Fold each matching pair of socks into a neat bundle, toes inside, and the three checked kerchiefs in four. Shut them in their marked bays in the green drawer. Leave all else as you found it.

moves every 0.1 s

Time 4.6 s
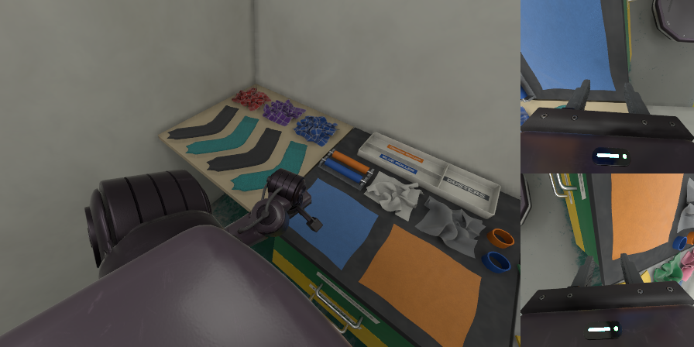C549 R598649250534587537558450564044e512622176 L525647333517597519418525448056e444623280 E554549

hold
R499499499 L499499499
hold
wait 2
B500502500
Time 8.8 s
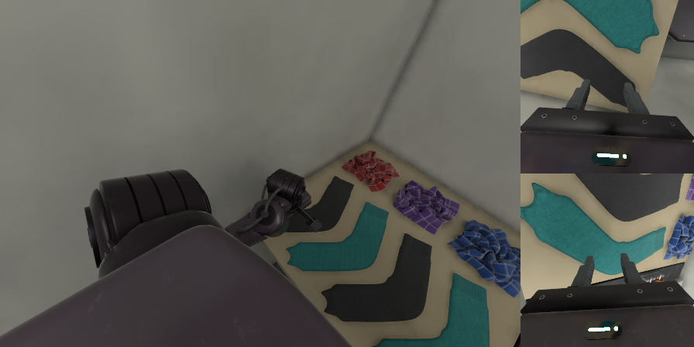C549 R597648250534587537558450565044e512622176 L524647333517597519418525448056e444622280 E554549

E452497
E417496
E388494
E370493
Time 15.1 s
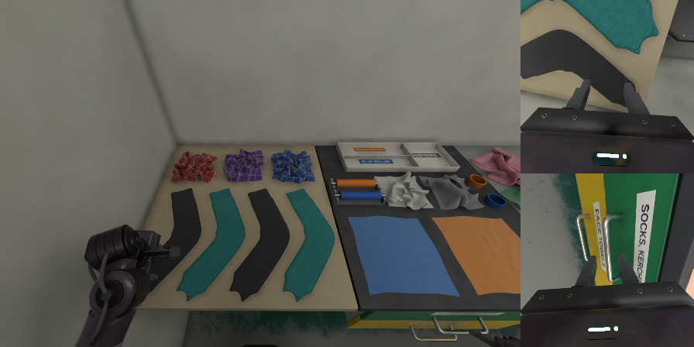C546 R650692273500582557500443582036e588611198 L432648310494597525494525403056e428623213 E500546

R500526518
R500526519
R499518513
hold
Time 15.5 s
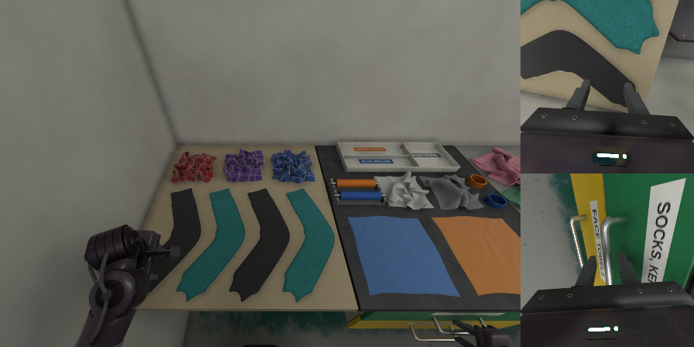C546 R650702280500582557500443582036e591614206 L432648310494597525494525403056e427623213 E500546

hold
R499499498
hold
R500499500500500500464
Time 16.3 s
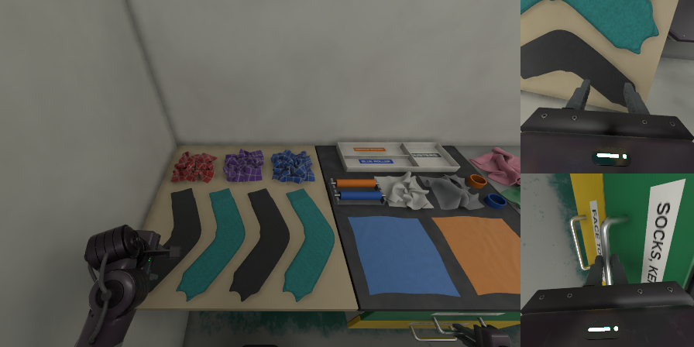C546 R650701280500582557500443582012e591614206 L432648310494597525494525403056e428623213 E500546

hold
hold
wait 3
R500500493
R500500487
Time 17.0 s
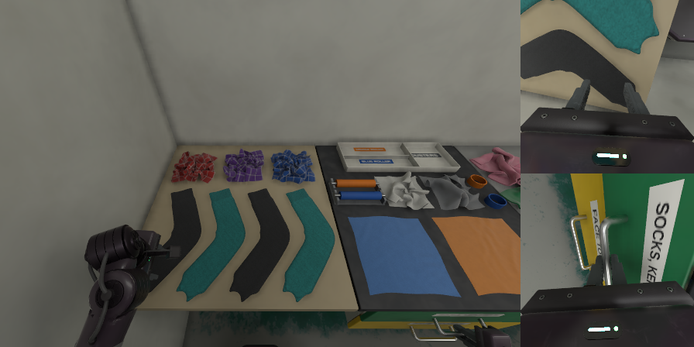C546 R650701279500582557500443582012e591614206 L432648310494597525494525403056e428623213 E500546

R500500477500500500500
R500500470
R500500466
R500500466
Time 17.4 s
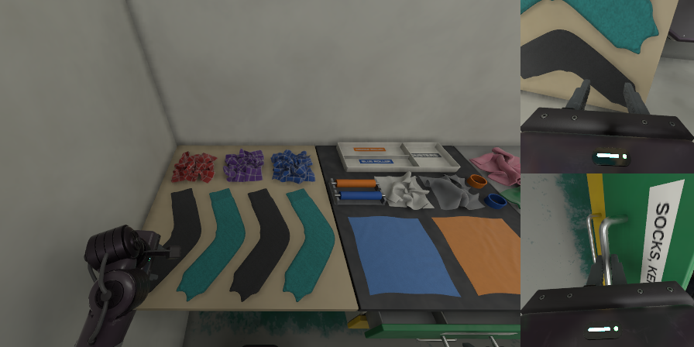C546 R650701267500582558500442582012e589612201 L432648310494597525494525403056e428623213 E500546

R500500467
R500500467
R500500467
R500500466
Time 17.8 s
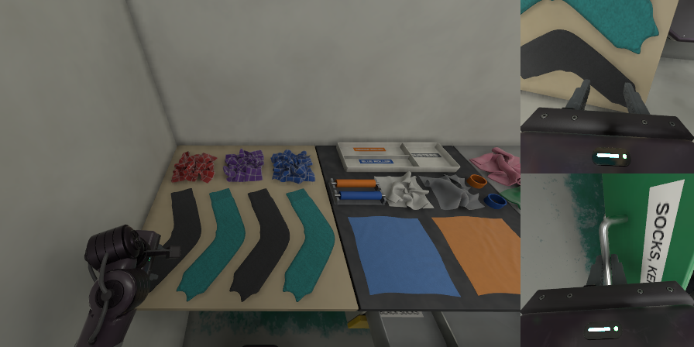C546 R650701254500582558500442582012e588609195 L432648310494597525494525403056e428623213 E500546

R500500466
R500500466
R500500466
R501500466
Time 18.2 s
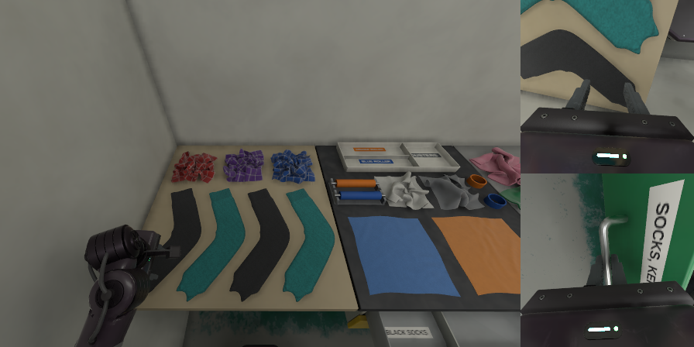C546 R649701240500581558500442581012e588606191 L432648310494597525494525403056e428623213 E500546

R501500466
R501500469
R501500480
R501500492
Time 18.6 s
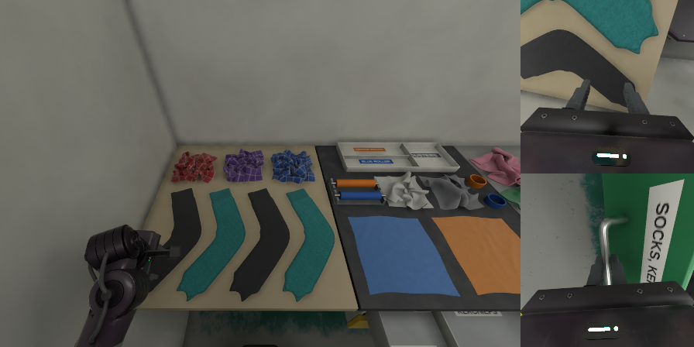C546 R649702230500582558500442582012e589603189 L432648310494597525494525403056e428623214 E500546

hold
hold
E492500
E468502
E435505
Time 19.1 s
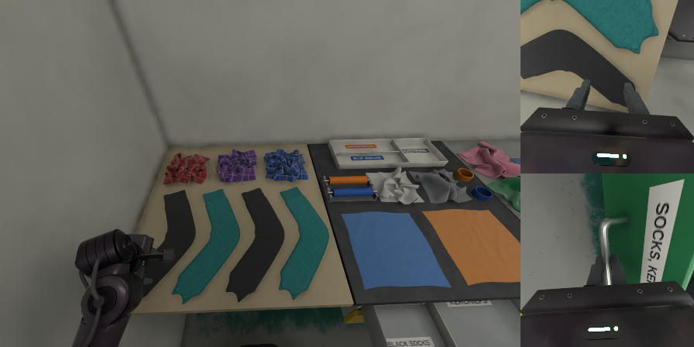C546 R649701241496582558494442581012e592602195 L426648305493597525501525403056e429623208 E496546

E406508
E393509
E401509
E427506
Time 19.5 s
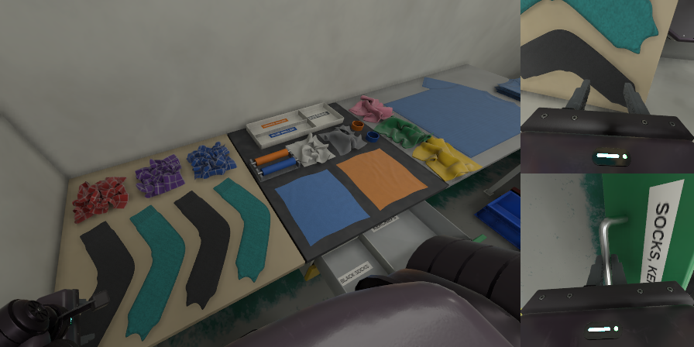C548 R632701303472582550461442571012e599602237 L402647267483597519542525413056e445623181 E471548

hold
hold
hold
hold
hold
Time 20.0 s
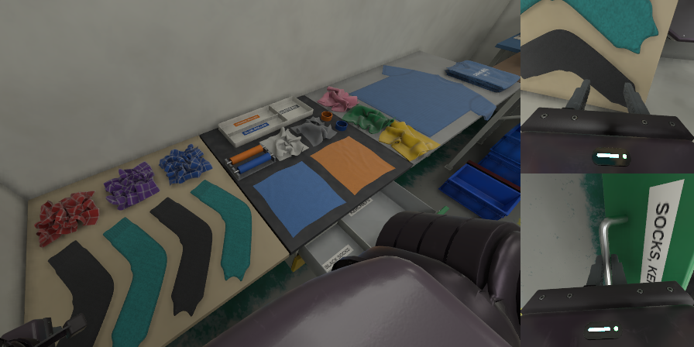C549 R624701315467582547454442567012e598602246 L399647258481597518550525417056e451623176 E466549

hold
hold
R507500492
R512500484
R515500479
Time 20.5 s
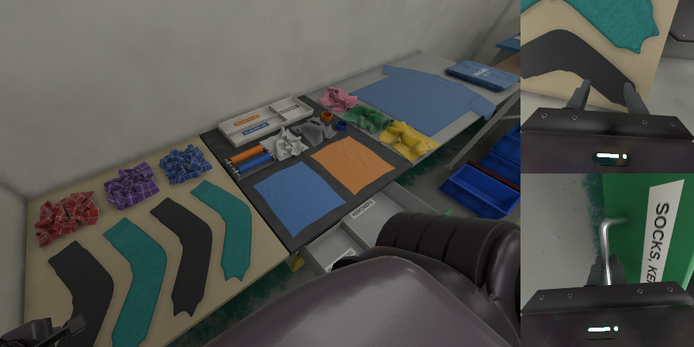C549 R627701311467582548454442567012e599601246 L400647258481597518550525417056e451622176 E466549

R515500479
R515500479
R515500480
R514500480
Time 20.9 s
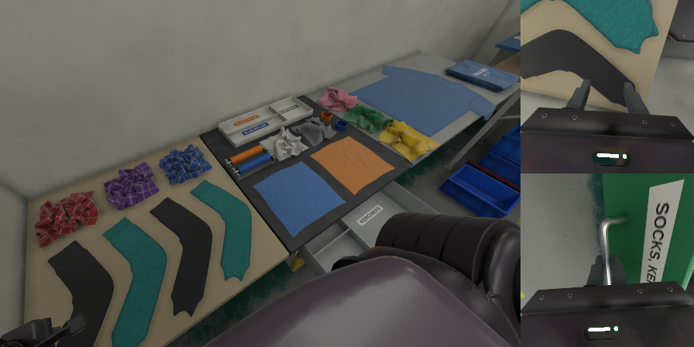C549 R632701302467581548454442567012e601598247 L399647258481597518550525417056e451622176 E466549

R514500480
R514501479
R514501480
R509501487
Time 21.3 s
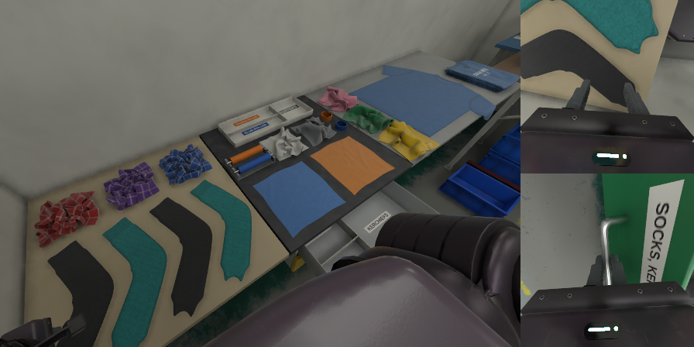C549 R638701295467581548454442567012e604596252 L399647258481597518550525417056e451623176 E466549

R504501495
hold
hold
R503501495
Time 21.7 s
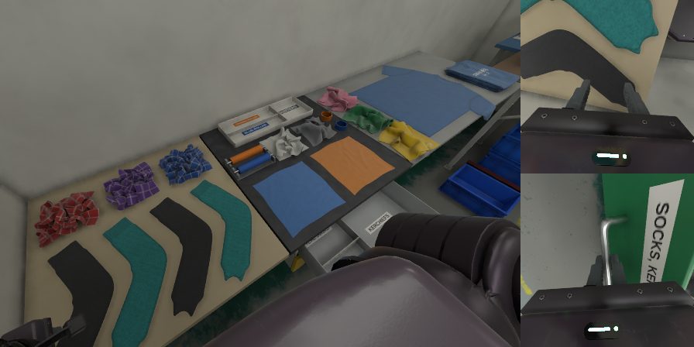C549 R638701294467582548454442567012e605596253 L400647258481597518550525417056e451623176 E466549

R506501491
R507501489
R507501490
R505501493
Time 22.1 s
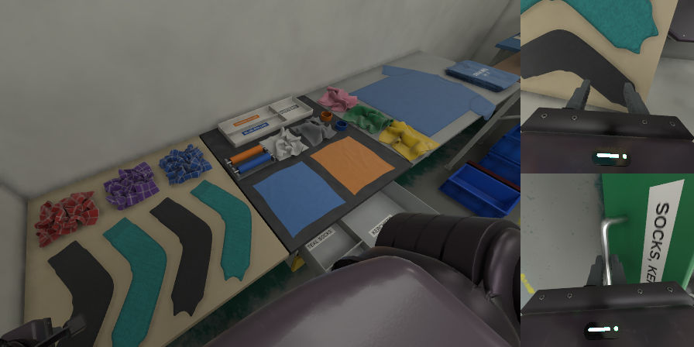C549 R641701290467581548454442567012e606595257 L399647258481597518550525417056e451623176 E466549

hold
hold
hold
R503501495
R506501491
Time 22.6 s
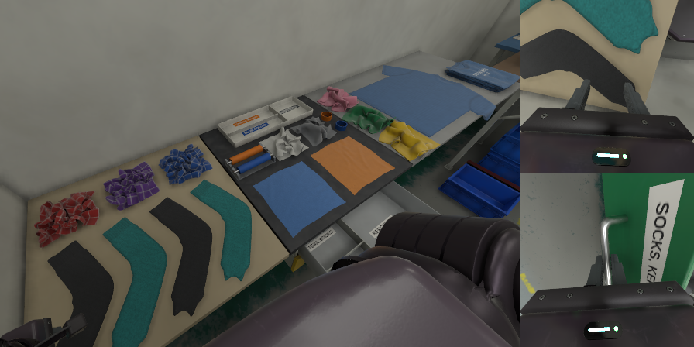C549 R641701290467581548454442567012e606595258 L399647258481597518550525417056e451623176 E466549

R508501489
R508501490
R505501493
hold
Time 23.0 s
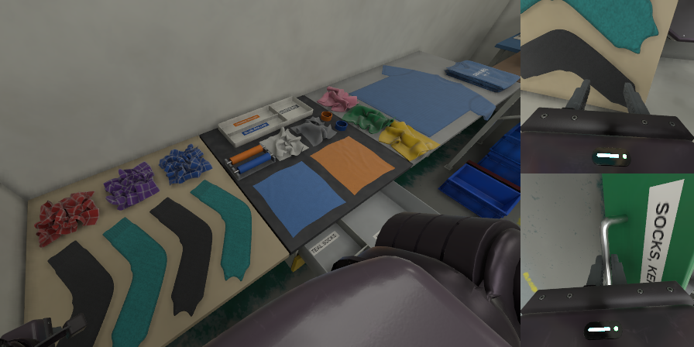C549 R644701286467581548454442567012e607594261 L399647258481597518550525417056e451623176 E466549

hold
R504501495
R507501491
R509501489
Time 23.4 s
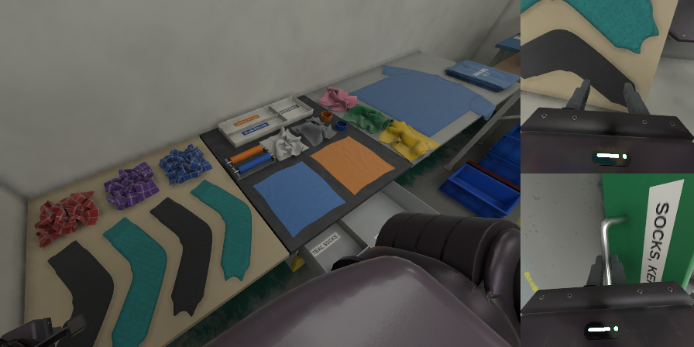C549 R645701284467581548454442567012e607594261 L400647258481597518550525417056e451622176 E466549

R508501490
R505501493
hold
hold
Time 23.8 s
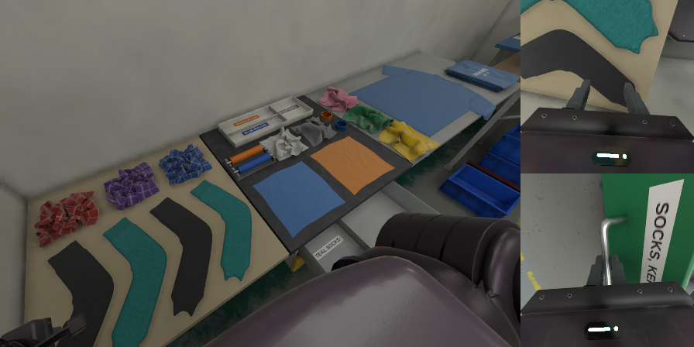C549 R646701282467581548454442567012e607594261 L399647258481597518550525417056e451623176 E466549

hold
R504501495
R507501491
R508501490
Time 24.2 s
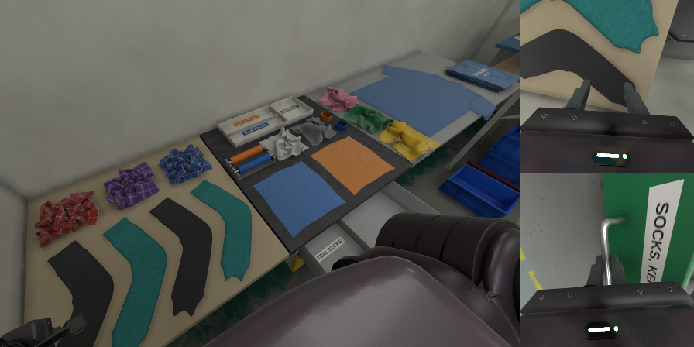C549 R648701280467581548454442567012e607594260 L400647258481597518550525417056e451623176 E466549

R508501491
R505501494
hold
hold
R504501496498500498500
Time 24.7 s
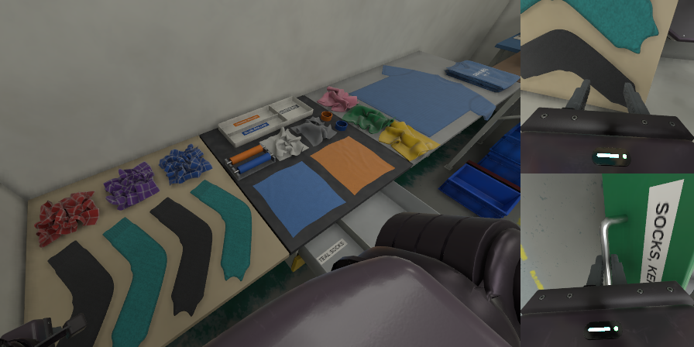C549 R649701278467581548454442567012e606595260 L400647258481597518550525417056e451623176 E466549

R505501493497500498500
R507500490496500497500
R508500489496500497500
R508500489
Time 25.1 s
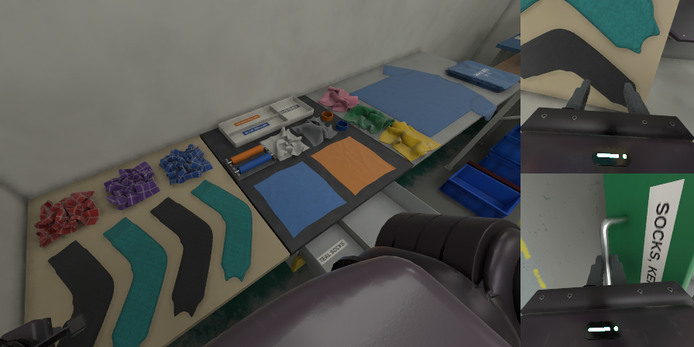C549 R650701277468583546453444568012e607594260 L400647257481597517550525417056e451622175 E466549

hold
hold
R504500495
R500500500
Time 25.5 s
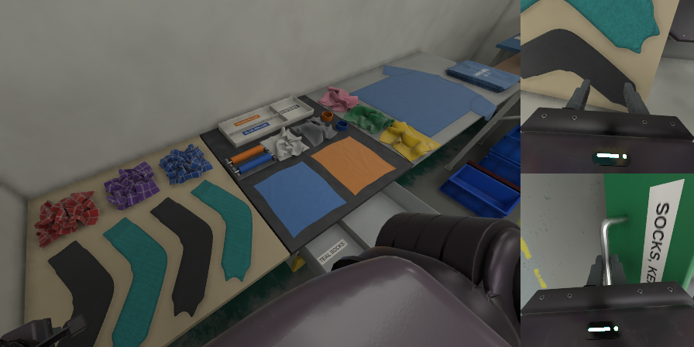C549 R650701277469584545453445569012e607594260 L400647257481597518550525417056e451622175 E466549

R500500500498501498500
R500500500
hold
hold
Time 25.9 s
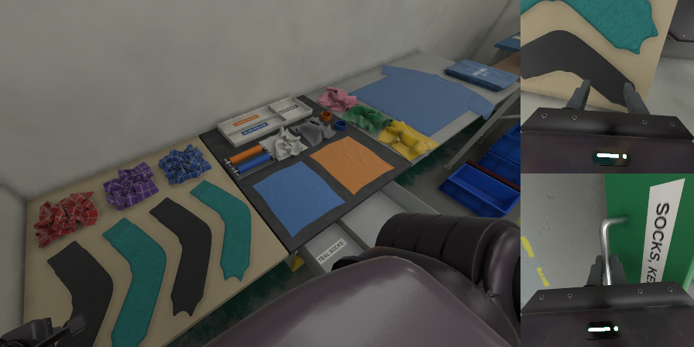C549 R649701278470585544452447570012e607594261 L399647258481597518550525417056e450623176 E466549

R500500499500500500524
hold
hold
hold
